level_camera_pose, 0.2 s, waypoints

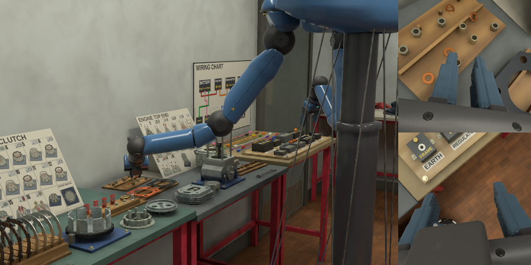R 533 354 2434, -10 86 51, 87 -17 46, 70. L -259 506 2003, -13 64 76, 98 0 17, 20. Base. Camera 1349, 0 17 99, 100 0 0
R633588858490586551587483546070 L435626751487564576598500517020 B500500500

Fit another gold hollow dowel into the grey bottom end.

R634588858490586551587483546070 L436626751487564576598500518020 B507504504
